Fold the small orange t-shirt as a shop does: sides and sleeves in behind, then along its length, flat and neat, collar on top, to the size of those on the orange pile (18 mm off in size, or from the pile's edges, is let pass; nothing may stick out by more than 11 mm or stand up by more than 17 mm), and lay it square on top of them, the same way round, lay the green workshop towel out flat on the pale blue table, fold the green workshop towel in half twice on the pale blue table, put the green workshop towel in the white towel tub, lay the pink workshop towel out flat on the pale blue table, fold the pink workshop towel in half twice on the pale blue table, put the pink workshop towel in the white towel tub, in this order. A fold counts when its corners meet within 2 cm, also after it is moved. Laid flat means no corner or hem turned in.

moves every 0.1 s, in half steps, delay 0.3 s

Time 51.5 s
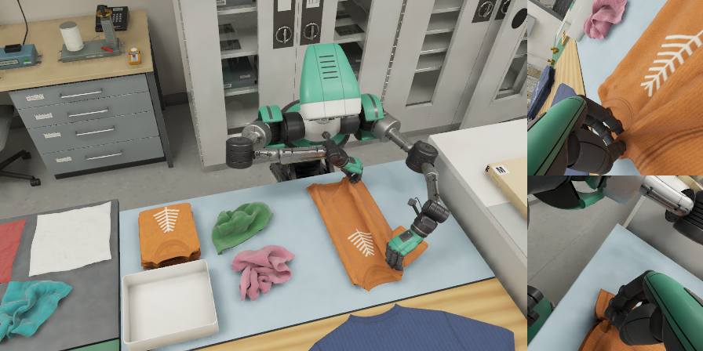C546 R582808552497599512597500524000t514555618i522555624m503558625r488553622l472555609e478752526 L609809452507596473597500524000t518456622i525442625m504444624r488447621l472445609e647778547

R478474493505500502500 L477476496495500498500i494520491
R479476495505500502500 L477474496495500498500t502469482m501510496r500501500l500501500
R479474495504500500500 L477474496493500498500
R477476496504500500500 L477474496494500500500t504472483
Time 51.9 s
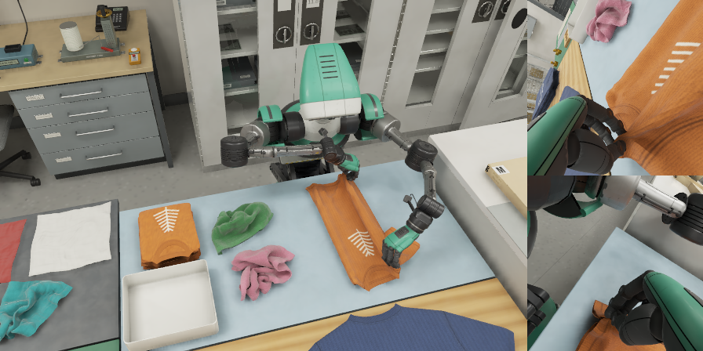C546 R578803551495599516597501524000t514555618i522555624m503558625r488553622l472555609e473753527 L605804451508595470597499524000t518456622i526442625m503444624r488448621l472446609e646776546

R476474494505500502500 L477476496496500500500i491516492r500501500
R476476494505498502500 L476476494496500500500i491516493
R476476494505500502500 L475476494495500498500t506473484i495519491
R477476496504500500500e479500512 L476476494493500498500
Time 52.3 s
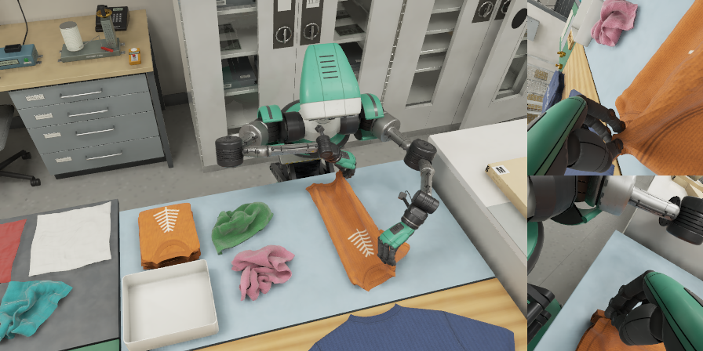C546 R574798550495598519597500524000t514555618i522555624m503558625r488553622l472555609e469754529 L600799450509594466597499524000t515452621i528446625m504444625r488449621l472447609e644774545

R476476494504500500500e481498513 L475476494493500498500m502512494
R476476494505500502500 L475476496494500500500e490482495
R476478494505500502500 L475476496496500500500
R476476494504500500500 L476474494495500498500
